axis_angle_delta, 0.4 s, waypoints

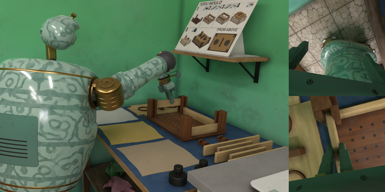R 684 -400 915, 24 -28 -93, -77 -64 0, 11. L 325 165 638, 0 0 -100, 0 -100 0, 110. Base. Camera -833 -596 1307, 95 22 -23, 23 -97 2

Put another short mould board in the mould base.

right position: 0.1 0.0 -3.5; rotation: 0.73 -0.66 0.19 0.1; gripper: 0.0
left position: 0.0 0.0 0.0
base: 0.0 0.0 0.0
